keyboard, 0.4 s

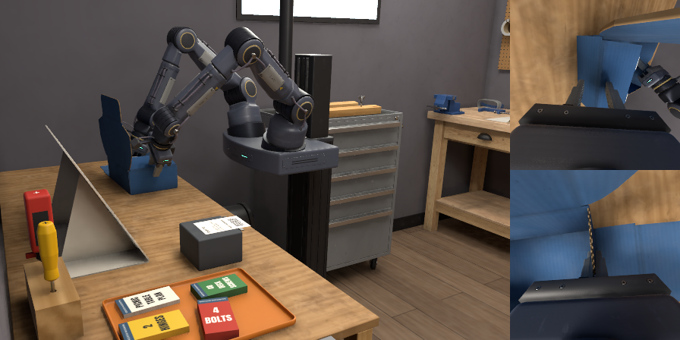R -485 475 1721, -40 89 -23, -49 0 87, 2. L -329 406 1513, -32 78 54, -40 -63 67, 40. Base. Camera 494, 0 26 96, 100 -1 0

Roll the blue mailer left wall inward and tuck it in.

R> x2 L> a18 f17 w19 k25 q2 l8
